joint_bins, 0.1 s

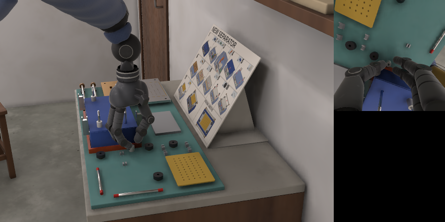R joints 128 30 -126 118 -62 22 -30, 672 -137 55, 0 0 -100, -92 -39 0, 17, tips 0 -20 176, 15 19 178, -15 19 178. Torso joints 524. Base. Camera 577 -1286 650, 15 90 -41, 98 -18 -2

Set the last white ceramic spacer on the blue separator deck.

127 128 128 128 128 127 128 28 128 128 128 128 128 128 128 128 128 128 128 128 128
